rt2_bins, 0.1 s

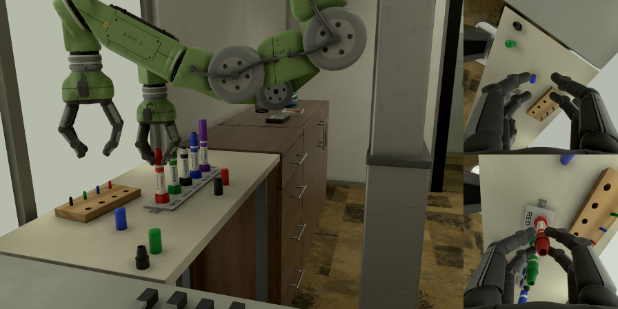R 433 37 124, 0 -1 -100, 96 27 0, 13, tips 18 -15 147, 18 14 146, -18 14 147, -18 -15 147. L 444 270 204, 0 0 -100, 87 50 0, 31, tips 19 23 147, 18 -24 146, -18 -24 146, -18 24 147. Base. Camera -81 947 398, 32 -91 -25, -94 -33 -2

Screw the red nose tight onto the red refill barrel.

0 128 128 128 128 128 173 230 128 128 128 128 128 128 128 128 128 128 128 128 128 128 128 128 128 128 192 128 128 128 128 128 128 128 128 128 128 128 128 128 128 128
